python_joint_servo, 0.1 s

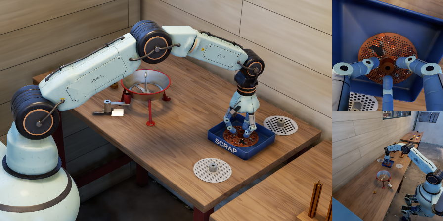R joints 22 50 58 3 63 -99, 583 -250 33, 0 -1 -100, 25 97 -1, 34, tips 0 -25 147, 22 13 146, -22 13 146. Torso joints 226. Base. Camera -658 -1165 1102, 58 60 -55, 73 -68 2
arm.servo_j([0.389, 0.877, 1.005, 0.061, 1.102, -1.727])
arm.gripper.move(0.034)
arm.move_thumb(0.000, -0.025, 0.147)
arm.move_index(0.022, 0.013, 0.146)
arm.move_middle(-0.022, 0.013, 0.146)
torso.move(0.226)
base.move(0.000, 0.000, 0.000)

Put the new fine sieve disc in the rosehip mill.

arm.servo_j([0.407, 0.801, 1.068, 0.064, 1.116, -1.746])
